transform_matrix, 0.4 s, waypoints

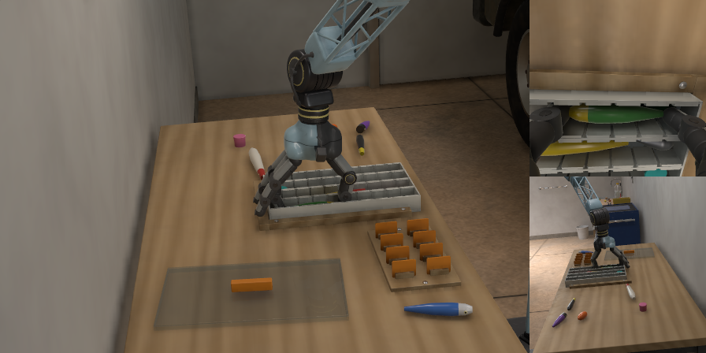R 603 -122 32, 7 -3 -100, 92 -39 7, 105, tips 0 -66 176, 30 105 171, 0 62 178, -30 105 171. Camera 1320 1208 723, -39 -84 -38, -89 45 -7
matrix: 0.389 0.919 0.068 0.603 0.921 -0.388 -0.026 -0.122 0.002 0.073 -0.997 0.032; gripper: 0.105; thumb: 0.000 -0.066 0.176; index: 0.030 0.105 0.171; middle: 0.000 0.062 0.178; ring: -0.030 0.105 0.171

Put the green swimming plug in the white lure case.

matrix: 0.389 0.919 0.069 0.603 0.921 -0.388 -0.027 -0.122 0.002 0.074 -0.997 0.032; gripper: 0.110; thumb: 0.000 -0.069 0.176; index: 0.030 0.107 0.169; middle: 0.000 0.066 0.178; ring: -0.030 0.107 0.170
